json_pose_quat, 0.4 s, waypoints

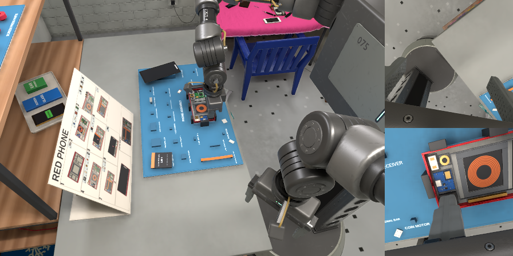R 402 -269 48, 0 0 -100, -8 -100 0, 0. L 401 189 245, 0 0 -100, 59 -81 0, 110. Base. Camera 623 349 836, -14 -58 -80, -97 23 0
{"right": {"position": [0.402, -0.269, 0.048], "rotation": [0.001, -0.999, 0.040, 0.002], "gripper": 0.000}, "left": {"position": [0.401, 0.189, 0.245], "rotation": [0.001, -0.951, -0.308, -0.001], "gripper": 0.110}, "base": [0.000, 0.000, 0.000]}

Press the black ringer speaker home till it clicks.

{"right": {"position": [0.403, -0.269, 0.045]}, "left": {"position": [0.402, 0.189, 0.245]}}
